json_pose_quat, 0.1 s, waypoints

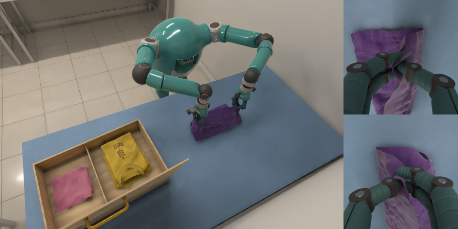R 555 -142 116, 6 1 -100, -100 2 -6, 0, tips 0 0 141, 12 2 143, -12 4 145. L 566 122 117, 7 -3 -100, 100 -3 7, 0, tips 0 3 142, 12 -4 143, -12 -5 144. Base. Camera 1003 -588 1030, -49 30 -82, 45 89 5
{"right": {"position": [0.555, -0.142, 0.116], "rotation": [0.026, -0.700, 0.714, -0.019], "gripper": 0.000, "thumb": [0.000, 0.000, 0.141], "index": [0.012, 0.002, 0.143], "middle": [-0.012, 0.004, 0.145]}, "left": {"position": [0.566, 0.122, 0.117], "rotation": [0.034, 0.719, 0.694, 0.016], "gripper": 0.000, "thumb": [0.000, 0.003, 0.142], "index": [0.012, -0.004, 0.143], "middle": [-0.012, -0.005, 0.144]}, "base": [0.000, 0.000, 0.000]}

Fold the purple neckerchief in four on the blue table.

{"right": {"position": [0.547, -0.141, 0.112], "rotation": [0.024, -0.700, 0.713, -0.018], "thumb": [0.000, 0.020, 0.127], "index": [0.012, -0.014, 0.134], "middle": [-0.012, -0.014, 0.134]}, "left": {"position": [0.557, 0.123, 0.112], "rotation": [0.032, 0.719, 0.694, 0.013], "thumb": [0.000, -0.016, 0.129], "index": [0.012, 0.012, 0.135], "middle": [-0.012, 0.011, 0.135]}}
